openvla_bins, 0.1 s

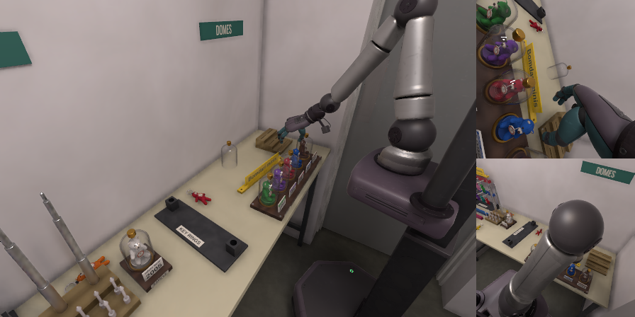R 241 -86 1050, -1 55 84, -100 2 -2, 68, tips 15 6 124, 24 88 125, 6 88 125, -10 40 66, -21 39 60. Base. Camera 1499, 0 -84 -54

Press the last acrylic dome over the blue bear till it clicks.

111 126 129 120 138 136 124 128 131 128 128 125 128 128 125 128 128 128 128 128 128 128 128 128 128
